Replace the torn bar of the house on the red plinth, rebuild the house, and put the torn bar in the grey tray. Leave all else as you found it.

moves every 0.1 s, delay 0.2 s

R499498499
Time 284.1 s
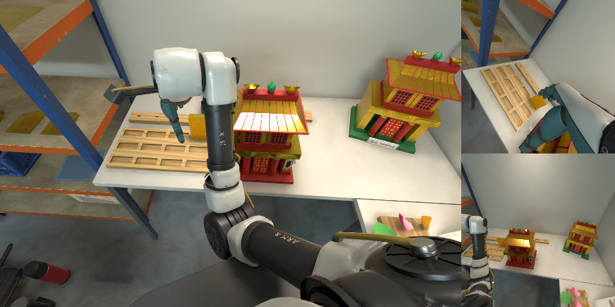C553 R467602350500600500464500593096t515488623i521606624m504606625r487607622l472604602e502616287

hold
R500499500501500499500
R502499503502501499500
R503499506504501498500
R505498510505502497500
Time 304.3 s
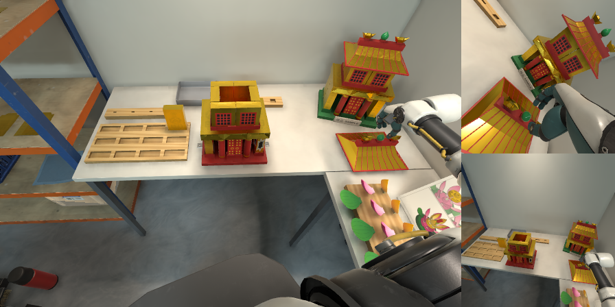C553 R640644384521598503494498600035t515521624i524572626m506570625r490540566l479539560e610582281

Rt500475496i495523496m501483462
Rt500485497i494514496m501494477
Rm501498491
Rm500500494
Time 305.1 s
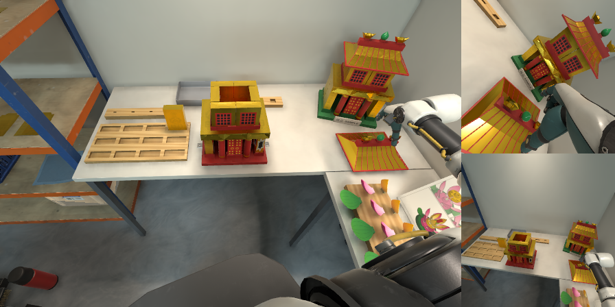C553 R640644384521598503494498600072t515488623i515606623m506543576r490540566l479539560e610582281

R492492501t500506501i500487502
R484485504500499500500t500511501i500482502
R473476507501496499500t500514501i500484501
R465470509501493499500t500512500i500488500
R458467510500488499500t500512500i500488500
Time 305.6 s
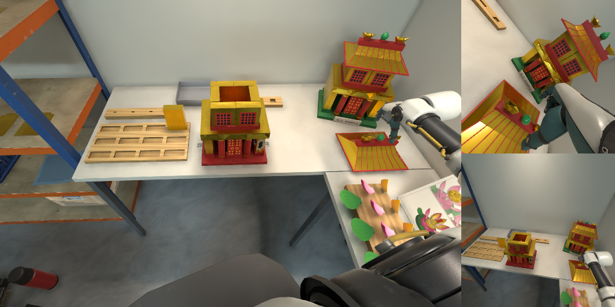C553 R637641385521598503494498600060t515494624i515594625m506544575r490540566l479539560e611581281

R455467509500484499500t500512500i500488500
R453468509501481499500t500512500i500488500
R453471508501481499500t500511500i500495500
R451472507500480499500t500509500i500495500
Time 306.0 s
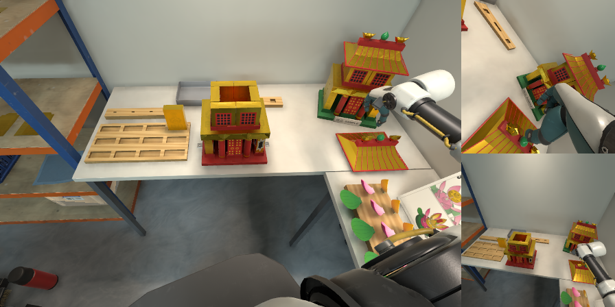C553 R621629390522597508478497597036t515510624i515578626m506544575r490540566l479539560e612574282

R450473507500480499500t500499500
R449475506501480499500t500503499i500491498m500500498r500500498l500500499
R449477505501480499500t500501500i500498500m500500499r500499500l500499500
R449479504500481499500t500506499i500496499m500500499r500500499l500500499
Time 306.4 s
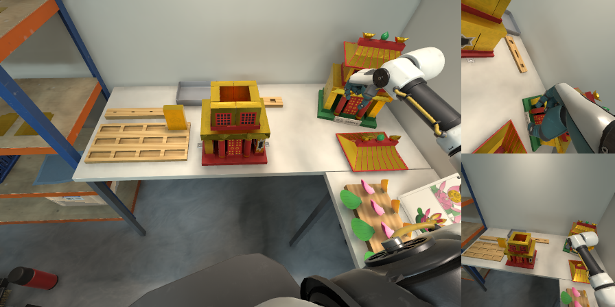C553 R598617394521597516448497585022t515519625i515570626m506544574r490540566l479539560e606582289

R448480504500481499500t500503501i500503501m500500501r500500501l500500501
R447482503501480499500t500503500i500498500l500501500
R447484502501480499500t500501500i500503500l500500501
R446486501500481499500
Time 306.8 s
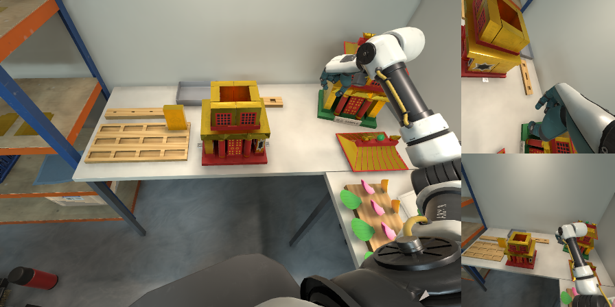C553 R580609397517596521428498570016t515524624i515567625m506544573r490540565l479539559e597590297

R446488499500481499500t500499500
R445490498501480498500
R446492497501481498500
R445494496500481499500
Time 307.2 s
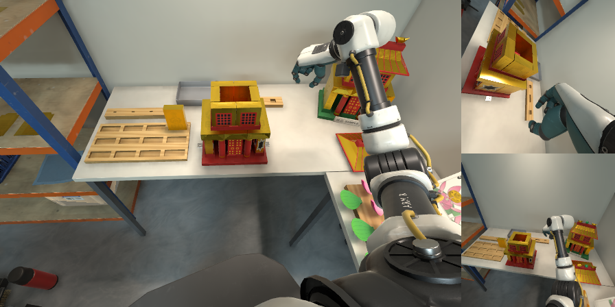C553 R554604398512596527410499543017t515525624i516569625m506544574r490540566l478539560e576597310

R445497494500481499500
R445499493501481499500
R445502492501482499500
R448505491500486499500
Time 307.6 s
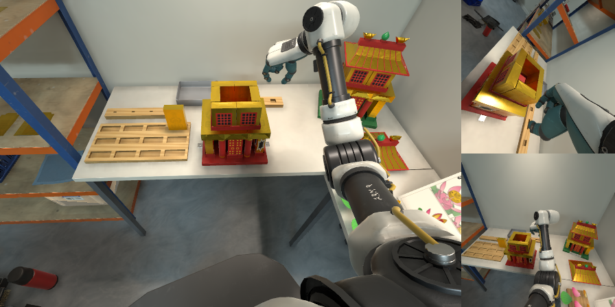C553 R534602397507595530402501520017t515524624i516570625m506544574r490540566l478539560e561598315

R451507490500490499500
R462507490500495500500
R475505492500498500500
R488502495
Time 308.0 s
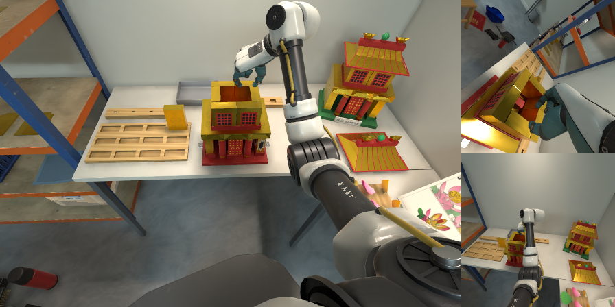C553 R512605394502595531400502498017t515524624i516570625m506544574r490540566l478539560e543600317

hold
hold
hold
R500507500
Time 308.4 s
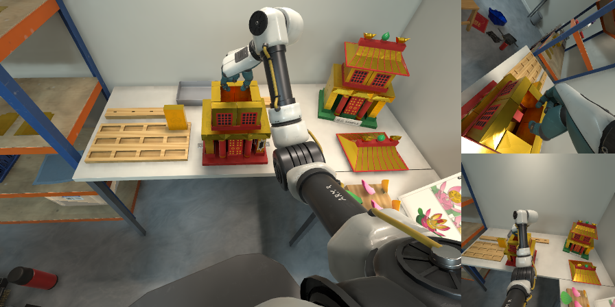C553 R506606392501595531400502497017t515524624i516570625m506544574r490540566l478539560e538602316

R500516500
R501528500
R501532500501500500500
R500529499
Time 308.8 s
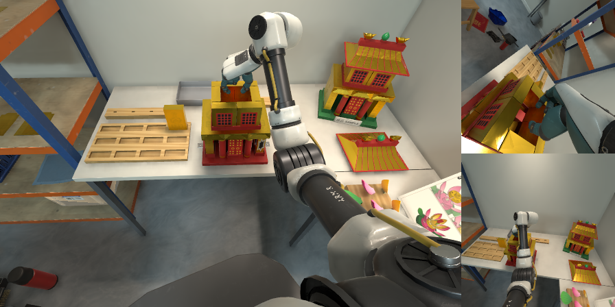C553 R506610392501595531400502497017t515524624i516570625m506544574r490540566l478539560e538603315

R499520499
R499514499
R499510498
R499505498
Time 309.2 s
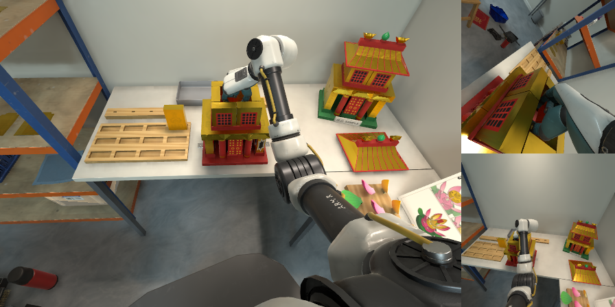C553 R506623393501595531400502497017t515524624i516570625m506544574r490540566l478539560e539609311

hold
hold
Rt500505500i500497500
hold
